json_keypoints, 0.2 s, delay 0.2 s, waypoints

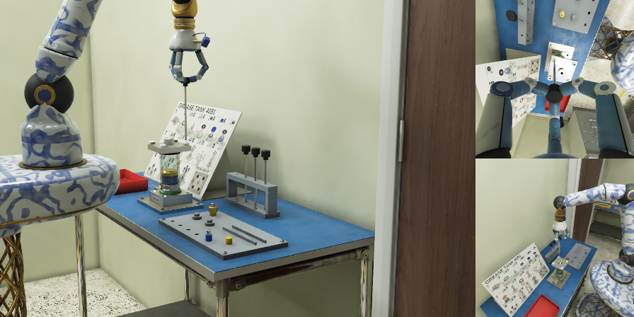R 474 112 354, -1 0 -100, -96 30 1, 19, tips 0 -18 131, 15 8 132, -15 8 132. Base. Camera -327 -1491 472, 51 84 -19, 85 -52 0
{"arm": {"points": [474.9, 112.1, 474.2, 492.3, 106.1, 354.0, 455.3, 117.5, 354.3], "thumb": [0.0, -17.9, 131.4], "index": [14.9, 8.0, 131.9], "middle": [-15.0, 8.3, 131.6]}, "base": [0.0, 0.0, 0.000]}

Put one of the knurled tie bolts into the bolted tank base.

{"arm": {"points": [474.6, 112.6, 464.4, 485.5, 108.5, 344.4, 462.8, 115.5, 344.5], "thumb": [0.0, -1.6, 119.9], "index": [-8.1, -4.8, 111.6], "middle": [7.6, -3.9, 112.2]}, "base": [0.1, 0.4, 0.000]}
